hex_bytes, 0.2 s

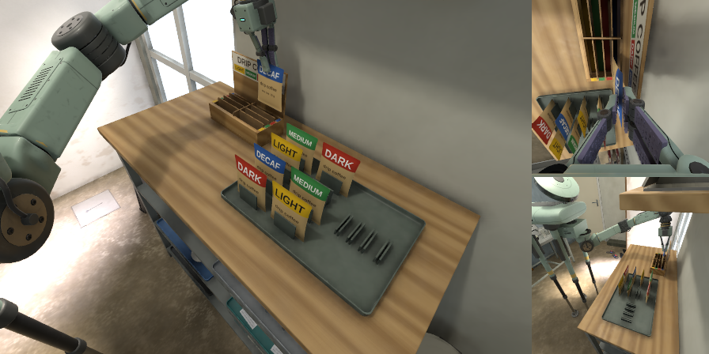R 12 270 693, 27 96 -1, 70 -18 69, 7. Base. Camera 502, 1 71 71, 100 -2 0

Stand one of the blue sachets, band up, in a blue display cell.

930850884800800800EEE800800800
